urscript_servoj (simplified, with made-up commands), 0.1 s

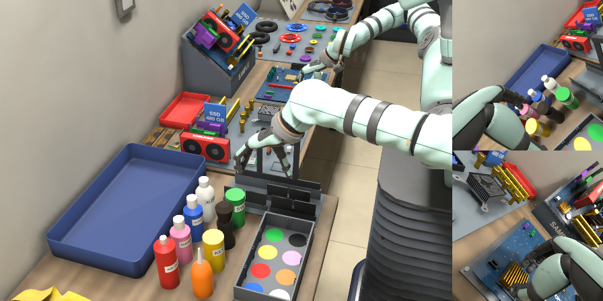R joints 44 90 -39 133 69 -75 87, 472 -305 39, 1 -4 -100, 100 0 1, 27, tips 13 18 105, 18 57 106, 4 58 105. L joints 70 128 -47 123 -91 66 -172, 425 407 234, -6 0 -100, -100 -1 6, 81, tips 13 10 103, 18 -89 104, 3 -90 105. Torso joints 159. Base. Camera 216 1151 841, 30 -76 -58, -94 -34 -4
right: servoj([0.7603, 1.5741, -0.6776, 2.3166, 1.2094, -1.3087, 1.5153])
right: rq_move(171)
right: set_thumb([0.013, 0.018, 0.105])
right: set_index([0.018, 0.057, 0.106])
right: set_middle([0.004, 0.058, 0.105])
left: servoj([1.2244, 2.2335, -0.8185, 2.1412, -1.5812, 1.1606, -3.0107])
left: rq_move(0)
left: set_thumb([0.013, 0.010, 0.103])
left: set_index([0.018, -0.089, 0.104])
left: set_middle([0.003, -0.090, 0.105])
set_torso([0.159])
set_base([0.000, 0.000, 0.0000])

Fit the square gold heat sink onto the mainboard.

right: servoj([0.7476, 1.5889, -0.6662, 2.3029, 1.2291, -1.2571, 1.4984])
right: rq_move(200)
right: set_thumb([0.013, 0.023, 0.105])
right: set_index([0.018, 0.051, 0.106])
right: set_middle([0.004, 0.053, 0.105])
set_base([0.000, 0.000, -0.0002])
